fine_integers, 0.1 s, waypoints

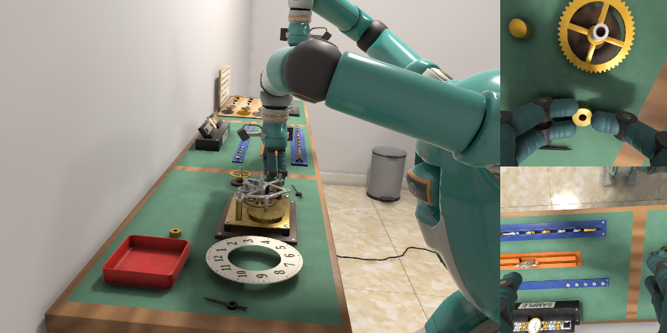R 416 -338 212, 0 0 -100, 0 100 0, 126, tips 0 -75 146, 12 74 147, -12 74 147. L 457 -115 4, -1 -3 -100, 25 -97 2, 12, tips 0 15 128, 12 -13 130, -12 -14 130. Base. Camera 445 903 355, 6 -95 -30, -100 -8 5
41580,-33775,21244,5,31414,13,12610,0,-7489,14558,1151,7363,14674,-1152,7363,14674,45744,-11527,420,30925,3922,-148,1168,0,1525,12786,1152,-1305,13026,-1152,-1401,13030,0,0,0

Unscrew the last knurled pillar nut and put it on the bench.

41661,-33746,21256,4,31415,14,12610,0,-7487,14559,1152,7361,14675,-1151,7361,14675,45734,-11483,209,30883,4142,-208,2495,0,2300,12857,1152,-2129,13027,-1151,-2171,13023,59,68,-1
